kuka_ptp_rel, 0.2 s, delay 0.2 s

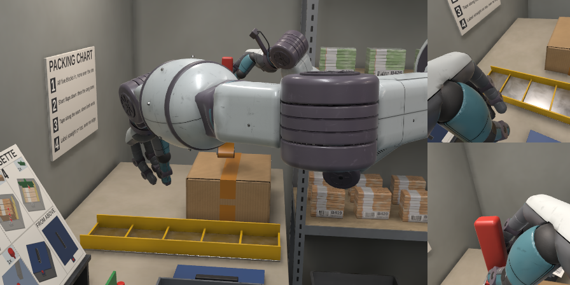R joints 51 20 -20 131 -21 -115 84, 675 -250 423, 73 5 -68, 27 -94 22, 17, tips 20 35 153, 30 74 154, 5 71 155. L joints 111 71 -102 108 109 -47 4, 638 278 285, -19 -29 -94, -85 52 1, 14, tips 21 -41 153, 30 -75 154, 6 -75 154. Torso joints 542. Base. Camera 107 1297 660, 36 -90 -25, -93 -37 1

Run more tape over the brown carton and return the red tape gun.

R: PTP_REL {A1 0.58, A2 -0.01, A3 0.06, A4 -1.16, A5 1.49, A6 1.12, A7 -1.10}
R: GRIP(1.4)
L: PTP_REL {A1 -0.03, A2 0.03, A3 0.01, A4 -0.05, A5 0.07, A6 0.00, A7 -0.11}
L: GRIP(13.8)
